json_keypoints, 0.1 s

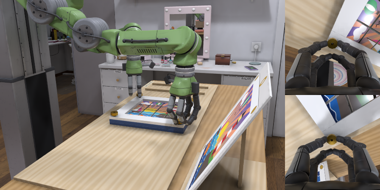R 662 -151 55, 0 0 -100, 49 87 0, 19, tips 18 -19 147, 18 16 146, -18 5 142, -18 -5 142. L 388 91 56, 0 0 -100, 40 -92 0, 20, tips 20 18 147, 18 -19 147, -18 -7 143, -18 5 142. Base. Camera 851 -983 400, -35 89 -29, 93 36 -3
{"right": {"points": [661.3, -150.5, 175.5, 652.1, -167.7, 55.5, 671.2, -134.1, 55.5], "thumb": [17.5, -18.7, 146.6], "index": [18.4, 16.0, 145.7], "middle": [-18.4, 5.2, 142.0], "ring": [-18.4, -5.2, 142.1]}, "left": {"points": [387.9, 90.2, 176.0, 396.0, 72.1, 55.9, 379.9, 109.0, 56.0], "thumb": [19.9, 17.8, 146.6], "index": [18.4, -18.5, 146.6], "middle": [-18.4, -6.7, 143.0], "ring": [-18.4, 4.6, 142.4]}, "base": [0.0, 0.0, 0.000]}

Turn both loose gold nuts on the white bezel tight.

{"right": {"points": [660.5, -150.8, 175.5, 653.9, -161.1, 55.5, 667.6, -141.3, 55.5], "thumb": [18.5, 2.3, 137.6], "index": [18.4, -10.0, 133.7], "middle": [-18.4, -8.8, 134.0], "ring": [-18.4, 9.8, 134.0]}, "left": {"points": [388.0, 90.3, 175.5, 392.6, 78.9, 55.5, 383.3, 102.5, 55.6], "thumb": [17.9, 2.1, 140.3], "index": [22.4, 3.5, 137.6], "middle": [-18.4, 3.2, 138.0], "ring": [-18.4, -4.8, 137.6]}, "base": [0.0, 0.1, 0.000]}
